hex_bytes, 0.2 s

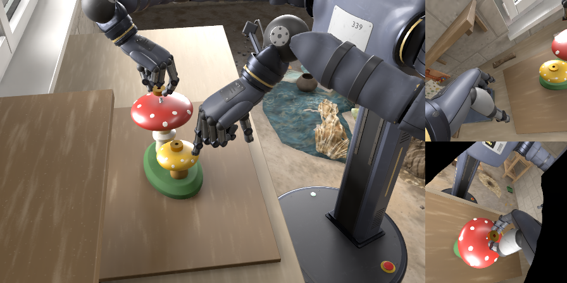R -131 557 867, 0 100 0, 96 0 -26, 23, tips 15 27 124, 23 66 125, 7 65 125, -10 43 56, -22 42 51. L 11 518 621, 0 100 0, 94 0 34, 62, tips 15 7 124, 15 -97 126, 6 -43 74, -10 -40 66, -22 -39 60. Base. Camera 793, -1 64 77, 100 1 0

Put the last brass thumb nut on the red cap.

80F80782B8117DA7FFEBA8028227FE7FC7EE7F77FF7F37F98008008008008008008008008008008008005A8800800800800800800800800800800800800800800800800800800
